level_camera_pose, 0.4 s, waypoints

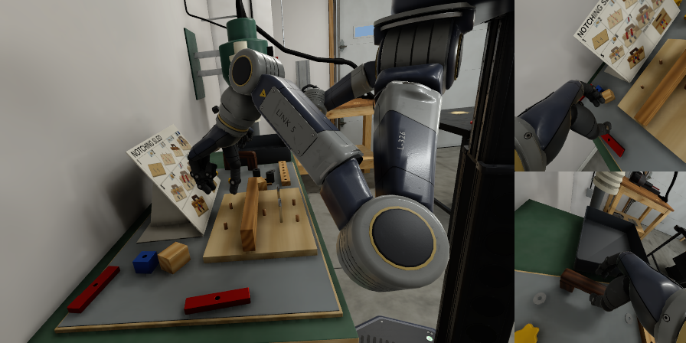R -117 294 1197, -23 97 8, 34 0 94, 41, tips 15 19 124, 23 74 125, 6 75 125, -10 40 66, -21 39 59. L -97 204 506, 0 100 0, 91 0 -41, 40, tips 15 -19 124, 24 -74 126, 7 -74 125, -10 -40 66, -22 -39 59. Base. Camera 417, -4 33 94, 99 11 0
R471574549477597508534500594041t500500500i500500500m500500500r500500500l500500500 L476551376500600500591500459040t500500500i500500500m500500500r500500500l500500500 B500500500

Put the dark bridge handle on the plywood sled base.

R470581549477597508534500594033t500504500i500497500m500496500l499500500
